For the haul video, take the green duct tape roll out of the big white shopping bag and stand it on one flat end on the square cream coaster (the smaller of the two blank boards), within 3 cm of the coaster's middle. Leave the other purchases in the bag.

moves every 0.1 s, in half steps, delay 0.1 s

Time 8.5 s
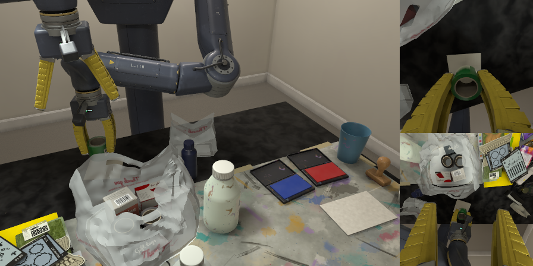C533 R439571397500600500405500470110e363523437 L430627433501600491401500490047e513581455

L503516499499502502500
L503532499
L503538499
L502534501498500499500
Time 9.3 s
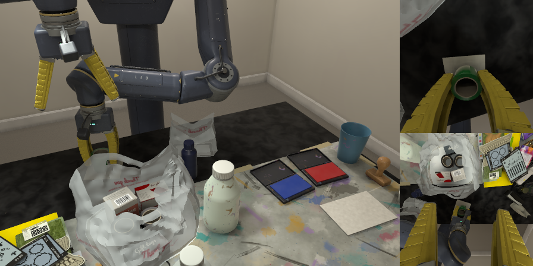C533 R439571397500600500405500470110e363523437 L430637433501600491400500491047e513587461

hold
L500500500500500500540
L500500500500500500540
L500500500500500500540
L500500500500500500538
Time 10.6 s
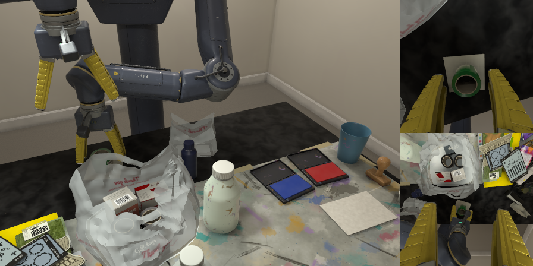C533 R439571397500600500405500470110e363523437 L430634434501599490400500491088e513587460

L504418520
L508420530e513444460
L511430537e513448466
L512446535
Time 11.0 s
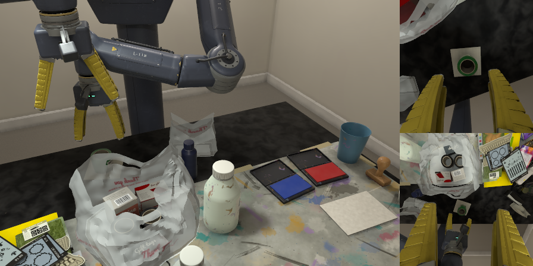C533 R439571397500600500405500470110e363523437 L432615440500599489400499491088e516573450

L508460528
L503478516
hold
hold
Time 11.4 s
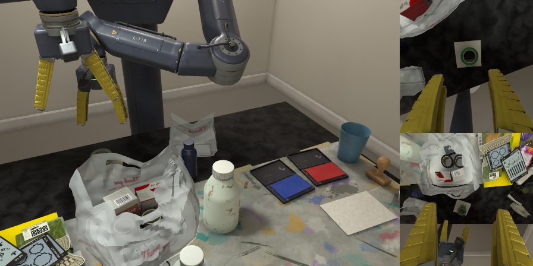C533 R439571397500600500405500470110e363523437 L433610444501599490400500491088e517568447

hold
hold
hold
hold
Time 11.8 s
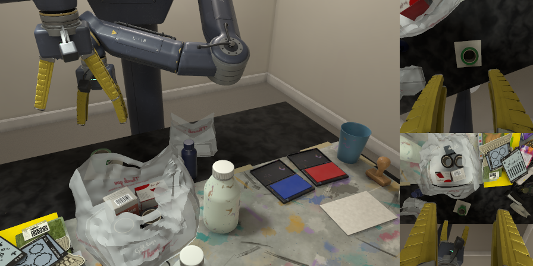C533 R439571397500600500405500470110e363523437 L433610444501600490400500491088e517568447

hold
hold
hold
hold
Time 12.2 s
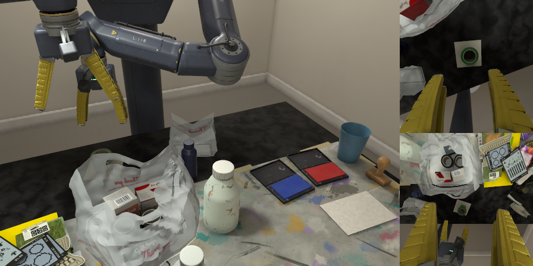C533 R439571397500600500405500470110e363523437 L433610444501600490400500491088e517568447

done
